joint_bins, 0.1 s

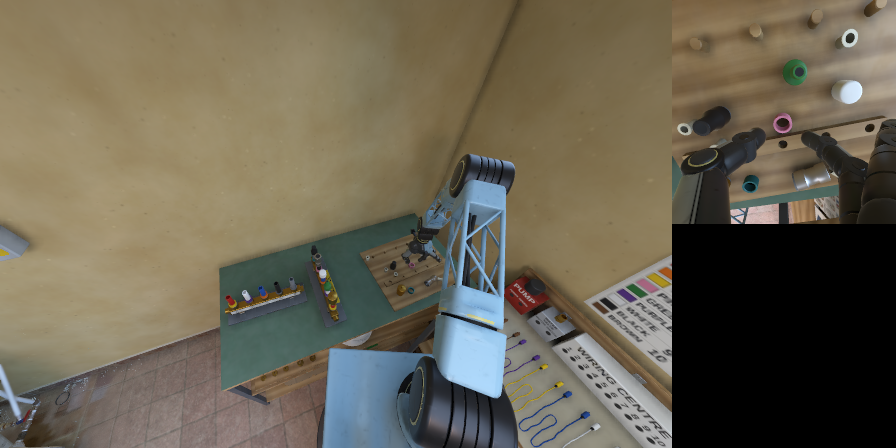R joints 17 66 3 91 -11 23 73, 732 -183 76, 1 -3 -100, 21 -98 3, 47, tips 0 -36 176, 30 123 159, 0 34 178, -30 124 157. Torso joints 733. Base. Head 3 47. Camera 20 207 1104, 68 4 -73, 5 -100 0

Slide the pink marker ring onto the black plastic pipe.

128 128 127 128 129 128 129 79 128 128 128 128 128 128 128 128 128 128 128 128 128 128 128 128 128 128
